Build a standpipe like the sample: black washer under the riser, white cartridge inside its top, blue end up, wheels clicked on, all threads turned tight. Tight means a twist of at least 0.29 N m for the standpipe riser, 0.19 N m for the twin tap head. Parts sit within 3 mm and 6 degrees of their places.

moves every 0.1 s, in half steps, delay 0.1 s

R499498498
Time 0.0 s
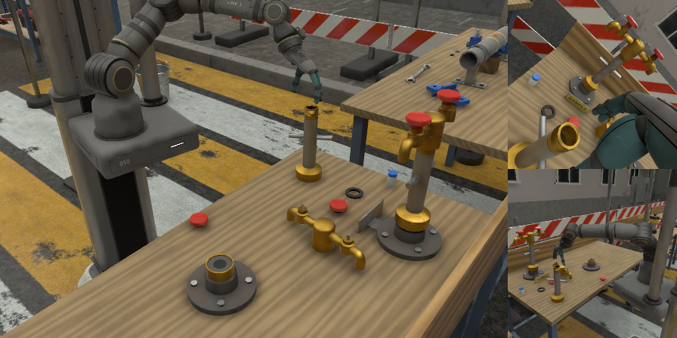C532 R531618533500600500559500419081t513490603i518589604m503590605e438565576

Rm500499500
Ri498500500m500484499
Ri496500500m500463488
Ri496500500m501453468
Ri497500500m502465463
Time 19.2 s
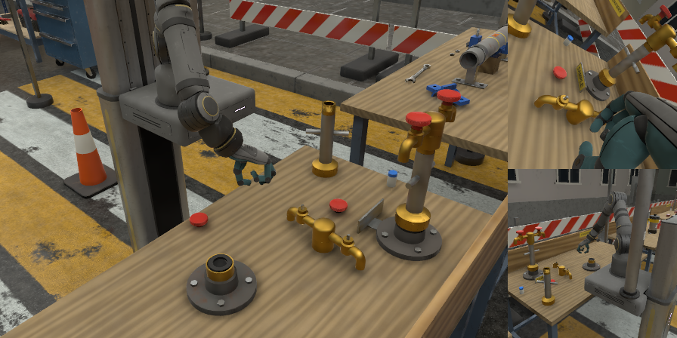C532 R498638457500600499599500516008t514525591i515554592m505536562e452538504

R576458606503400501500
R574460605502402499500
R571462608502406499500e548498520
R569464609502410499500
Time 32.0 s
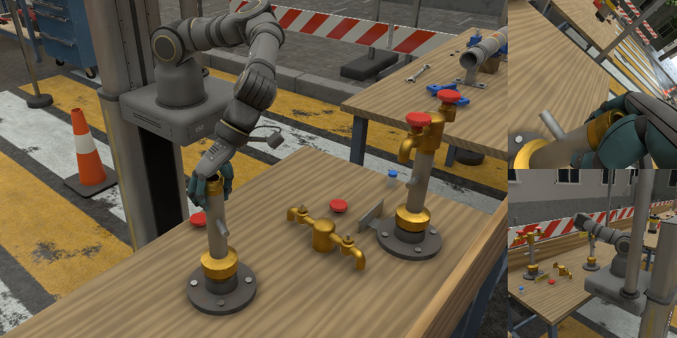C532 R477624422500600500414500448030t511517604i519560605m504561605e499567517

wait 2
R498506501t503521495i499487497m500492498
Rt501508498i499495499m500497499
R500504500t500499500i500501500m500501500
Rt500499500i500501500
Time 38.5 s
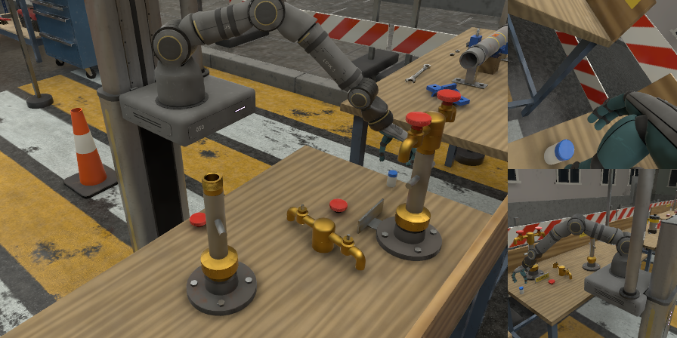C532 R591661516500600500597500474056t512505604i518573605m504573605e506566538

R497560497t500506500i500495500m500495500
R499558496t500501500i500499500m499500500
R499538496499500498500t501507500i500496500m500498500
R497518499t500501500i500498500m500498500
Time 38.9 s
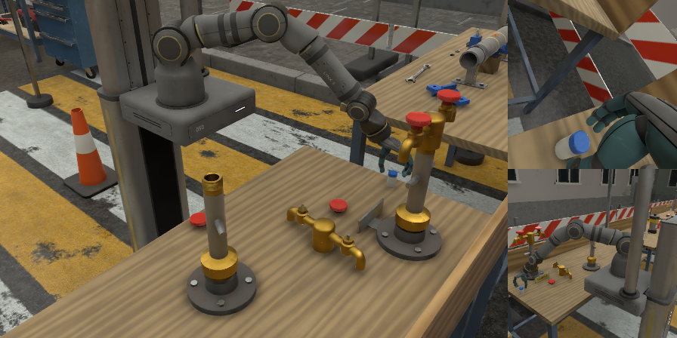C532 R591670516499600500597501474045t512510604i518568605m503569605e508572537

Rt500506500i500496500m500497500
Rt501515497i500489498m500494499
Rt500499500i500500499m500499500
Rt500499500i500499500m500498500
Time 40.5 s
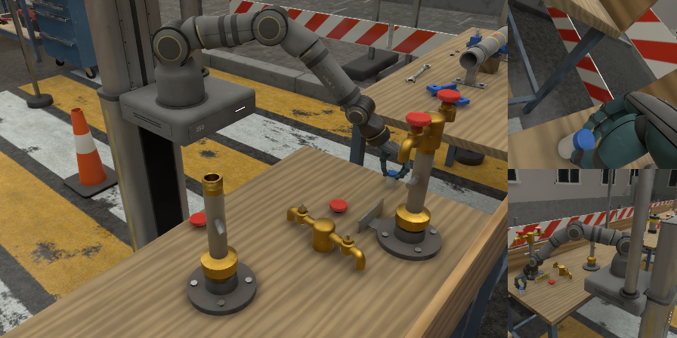C532 R591672516500600500597500474021t513520605i518557605m503551606e508574536

Rt500507499i500498499
R499494498i500498499m500498499
R496476495i500497499m500497499
R488454490t500505499i500496499
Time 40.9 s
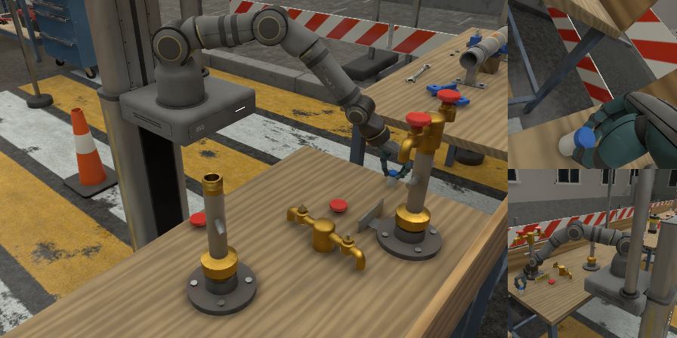C532 R591671516500600500597500474019t513524604i518557605m503552605e508574536

R466432472
R444418453t500506499
R425414436
R416418429501502502500t500507498
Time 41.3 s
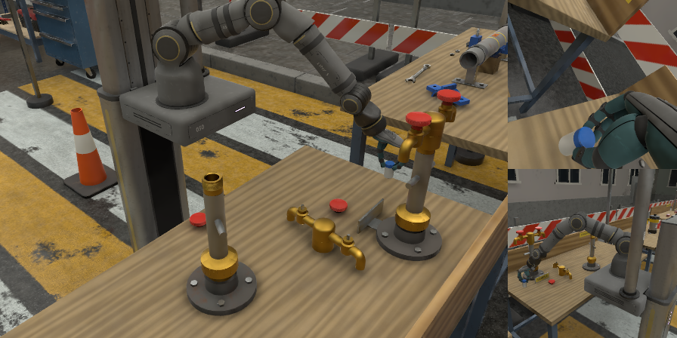C532 R585660510501600500597499474018t513523605i518556605m503552605e504563533

R412422424501506502500t501508498i499496499m500497499
R409426423501510502500i499495499
R409428423500514500500
R407430424500516500500
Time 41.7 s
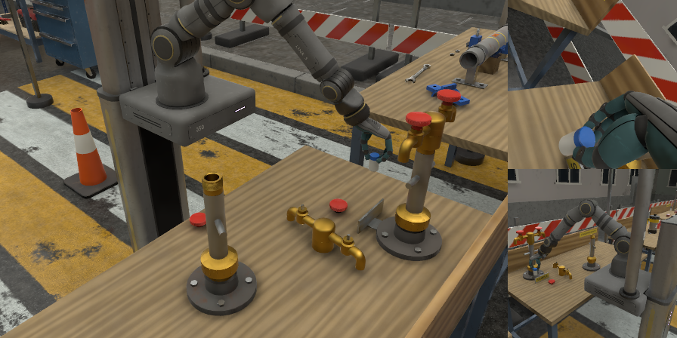C532 R570646497500600500595500470017t513524604i517557605m503551605e492548524

R407430422501518502500
R407430424501520502500
R409428423501520502500
R410428425500522500500
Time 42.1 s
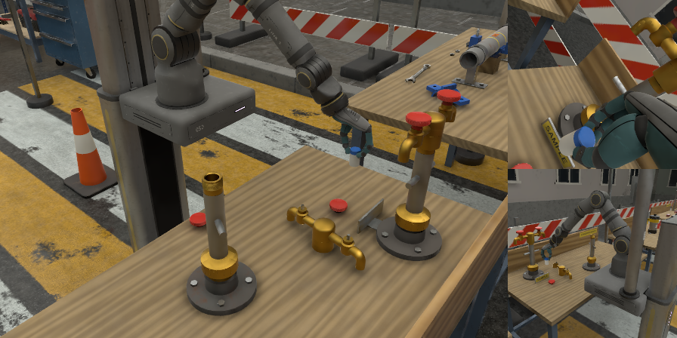C532 R554634484500600500592500460017t513524604i517557605m503551605e478537521

R408426426500524500500e442458522
R408426426500524500500e447464529
R409428428501524502500
R406430426501524502500t499506498i500496499
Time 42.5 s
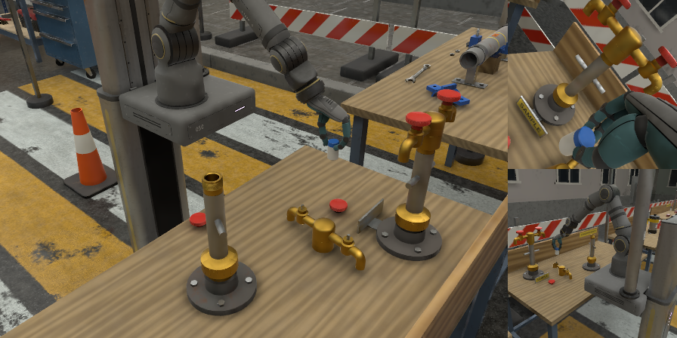C532 R538621471500600499585499447017t513524604i517557605m503551605e467529524

R405432425500524500500
R403438423500524500500t499505499i500497500
R400444422500524500500
R400448422501524502500
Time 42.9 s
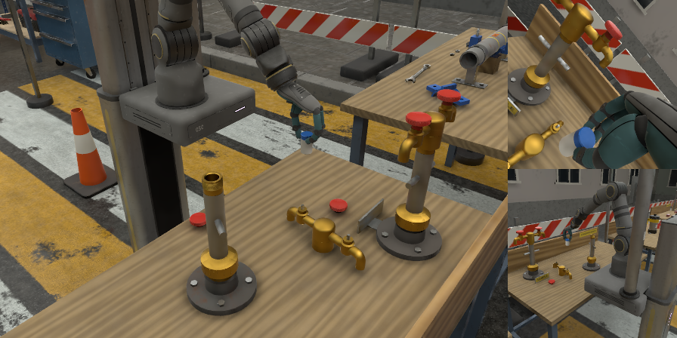C532 R521610458500600500576500436018t512523604i517557605m503551605e459525528

R399450418501524502500
R399454418501522502500
R398458417500520500500
R398462417500520500500
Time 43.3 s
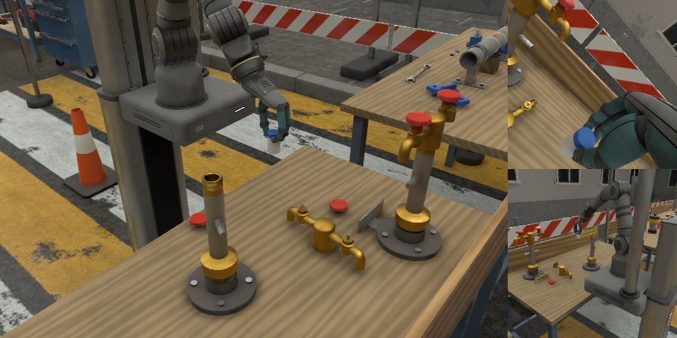C532 R503601444500600500567500425018t512523605i517556605m503551605e455525528

R397466415500518500500
R398472417500516500500
R407486424500512500500
R423500437500510500500t501507498i500496499
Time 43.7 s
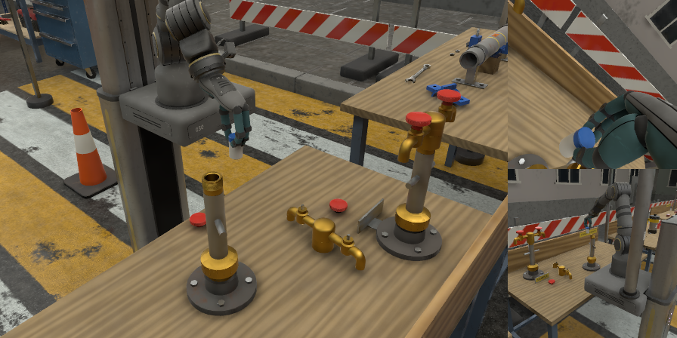C532 R485595429500600500558500419018t512523605i517556605m503551605e453526523

R450506459t501508498
Ri500495499m501497499
Rt500505499i500497499m501498499
R500500500498500501500
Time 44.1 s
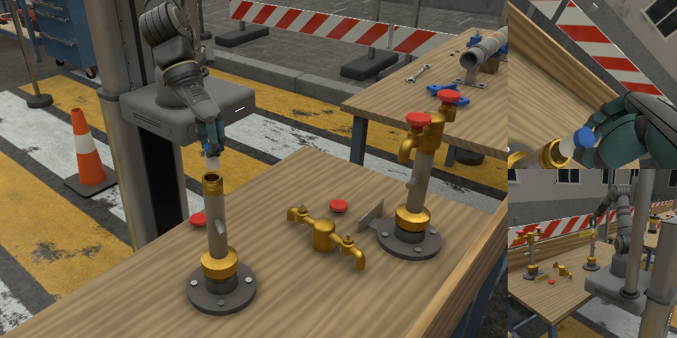C532 R477596423500600501556500417017t512524604i518556605m503551605e451529518

hold
hold
R497512499
R496526500
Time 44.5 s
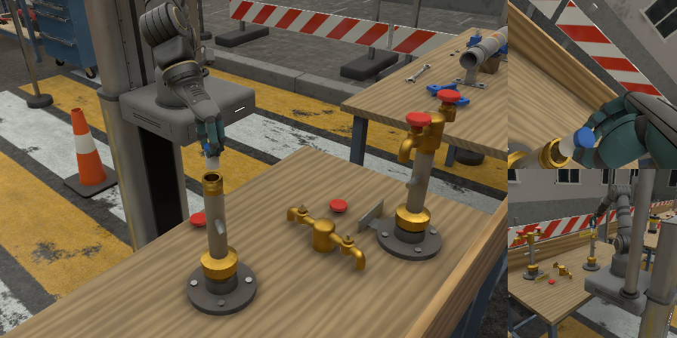C532 R477596423500600500556500417018t512523604i518556605m504552605e451528518

R496534500
R497534499
R500532500
R500532500
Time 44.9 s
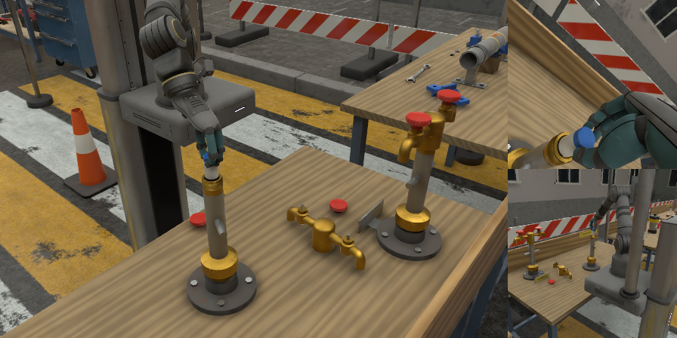C532 R476602423500600500556500417018t512523604i518556605m504552605e451529516

R500532500
R500528500
R500520500
hold
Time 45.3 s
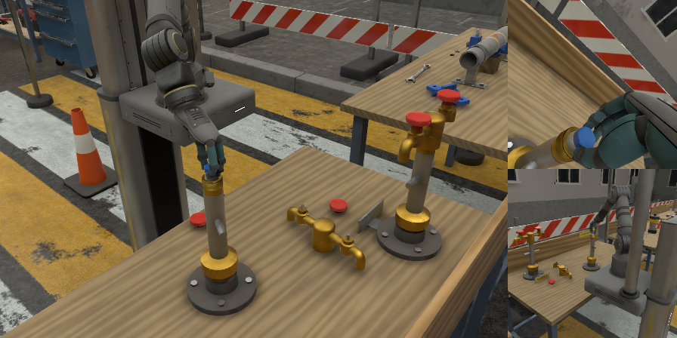C532 R476607423500600500556500417018t512524604i518556605m504552605e451530515

hold
hold
Rt501506499
hold
hold
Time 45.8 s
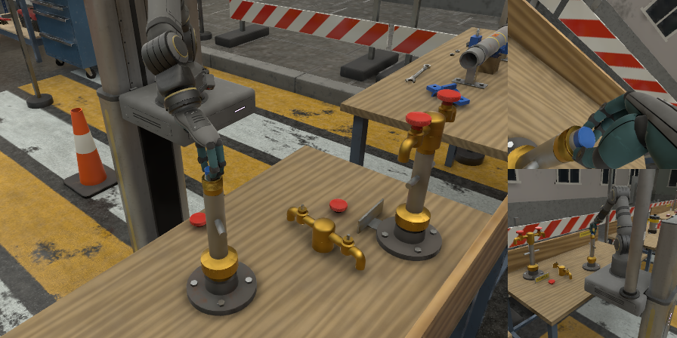C532 R476608423500600500556500417018t512524604i518557605m504552605e451530514

hold
R503500501
hold
hold
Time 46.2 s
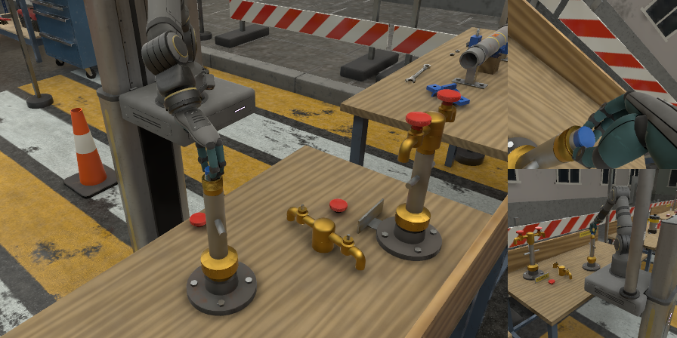C532 R476608423500600500556500417018t512524605i518557605m504552605e451530514

hold
Rt501503500i500498500m500499500
Rt501500500i500499500m500499500
Rt500499500i500501500m500501500
Rt500498500i500502500m500502500
Rt500498500i500503500m500503500
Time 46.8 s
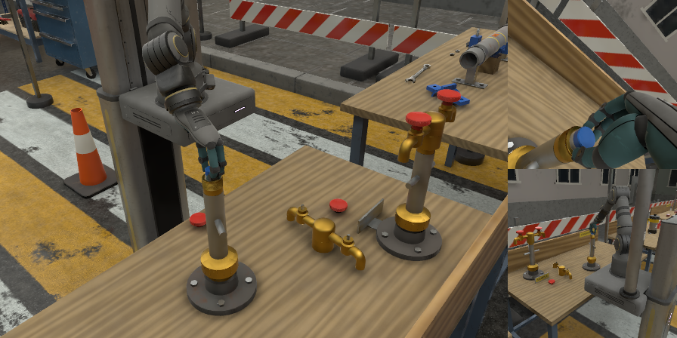C532 R476608423500600500556500417020t512523605i518558605m504553605e451530514

Rt500497500i500503500m500503500
Rt500492500i500508500m500511500
Rt500487500i500513500m500515500
Rt500484500i500516500m500518500
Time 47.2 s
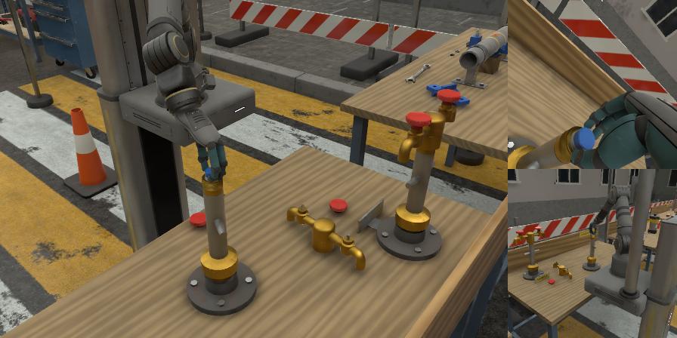C532 R476608423500600500556500417028t512519605i518562606m504558605e451530514

Rt500484500i500515500m500516500
Ri500508500
hold
hold
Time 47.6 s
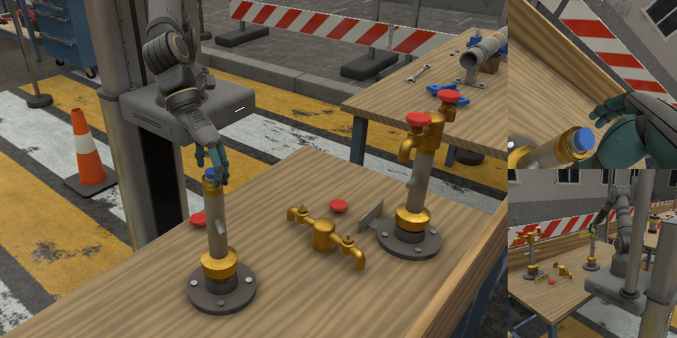C532 R476608423500600500556500417065t512501605i518580606m503578606e451530514

R500498500
R500496500
R500492500
R502474499
R502448499
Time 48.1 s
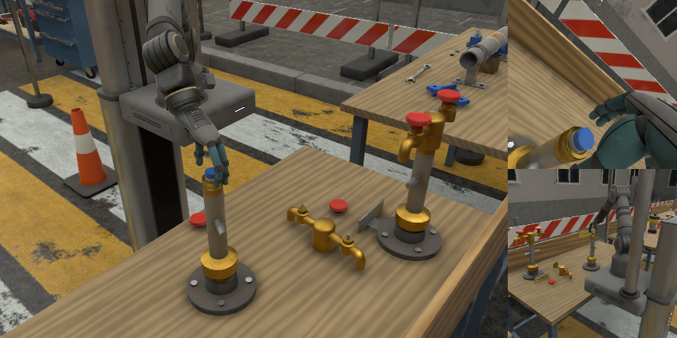C532 R476607423500600500556500417068t512499605i518580606m503580605e451530515

R519438512500490500500
R551448532500474500500
R581480551500456500500
R597518560500440500500
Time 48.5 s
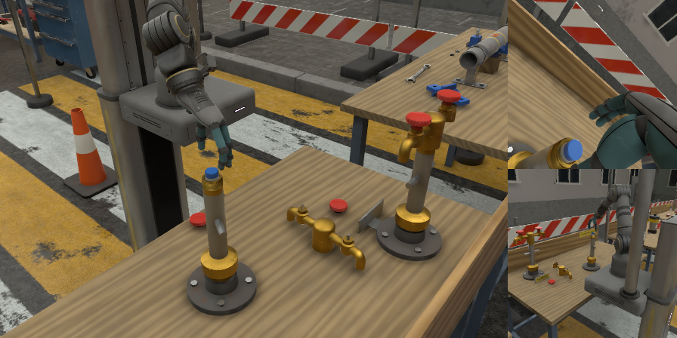C532 R480599425500600500560500420068t512499605i518580606m503580605e451528518

R599552559502428499500
R596576556502420499500
R592588551502414499500
R586596547500410500500
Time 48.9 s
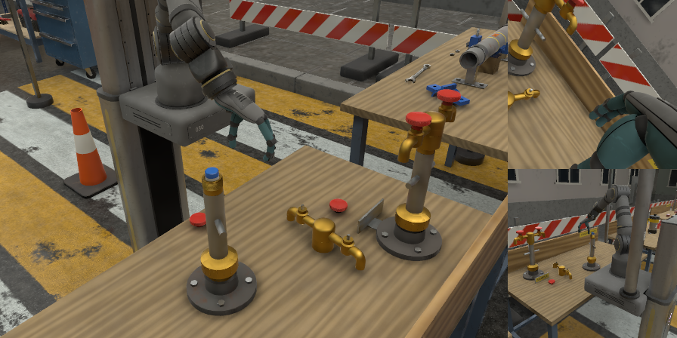C532 R497605435499600500587500451068t512499605i518580606m503580605e452530516

R585598543499408498500
R584600541501408497500
R585600539501412497500
R585602539500416500500
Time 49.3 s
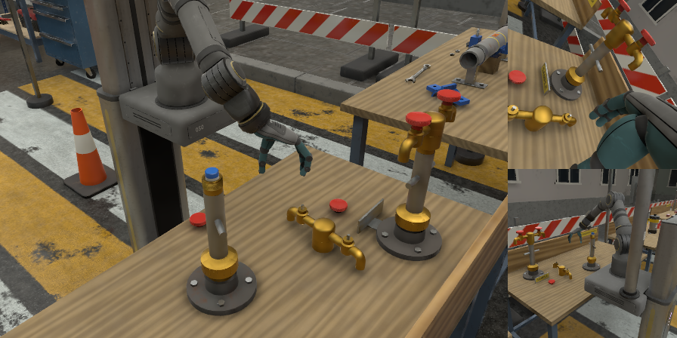C532 R512622443500600500600500504068t512499605i518580606m503580605e456541503

R584604537500424500500
R582604537500432500500
R572602533499448498500
R559596527499468498500
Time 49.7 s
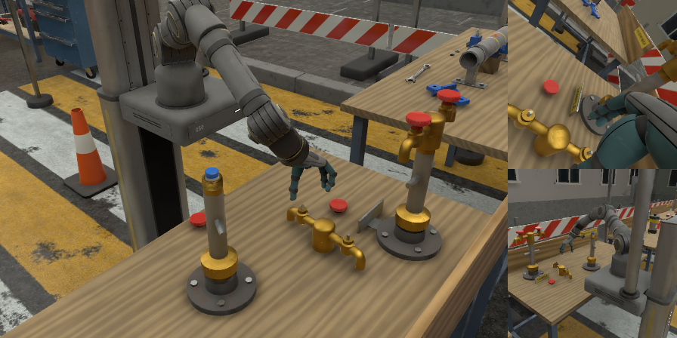C532 R527640450499600500587500550068t512499605i518580606m503580605e467560492

R539574518499484498500
R521544509
hold
hold
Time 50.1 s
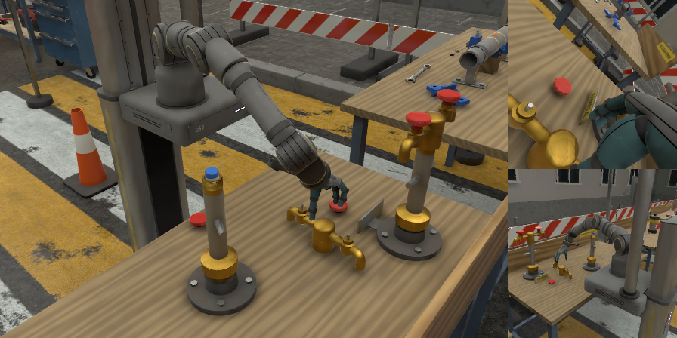C532 R535654454500600500578500563068t512499605i518580606m503580605e474574491

R500498500
hold
hold
hold
R499498498
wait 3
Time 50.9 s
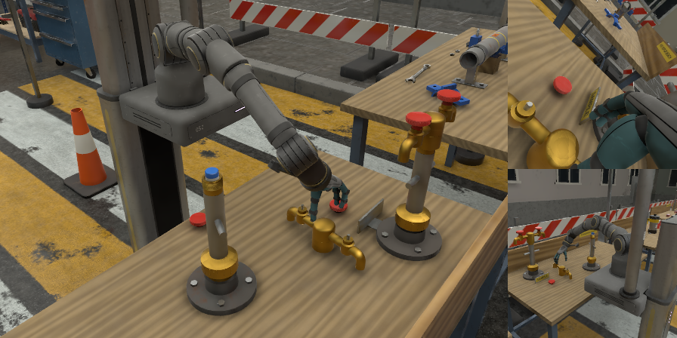C532 R535655454500600500578500563068t512499605i518580606m503580605e474574491

R498516501
R497534503
R497552503
R499558503
R498556501
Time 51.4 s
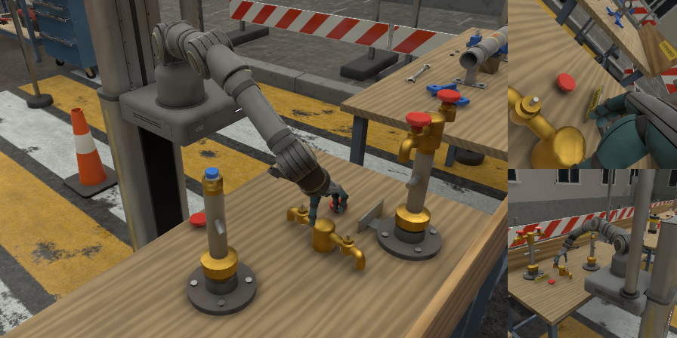C532 R535659454500600500578500562068t512499605i518580606m503580605e474577490

R498546501
R498528501
R500512500
hold
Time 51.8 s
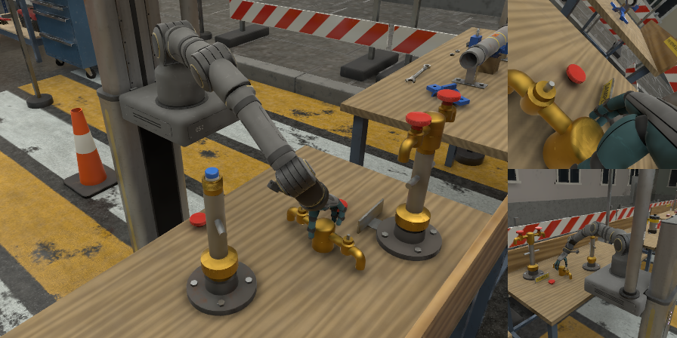C532 R535668454500600500578500563068t512499605i518580606m503580605e475584490

hold
hold
Rt501503500i500497500m500495500
hold
Ri500497500m500495500
